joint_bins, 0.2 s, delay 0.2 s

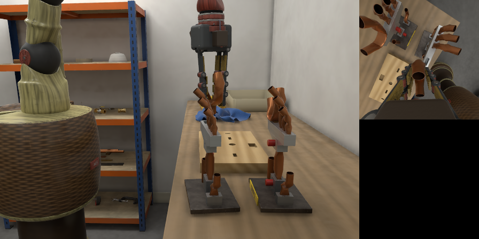R joints 16 17 25 80 1 57 34, 632 -174 233, 1 0 -100, -78 -63 -1, 31. Torso joints 260. Camera 691 -920 345, -18 96 -22, 98 18 -2

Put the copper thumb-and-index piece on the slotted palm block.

130 129 130 129 128 125 147 1 128
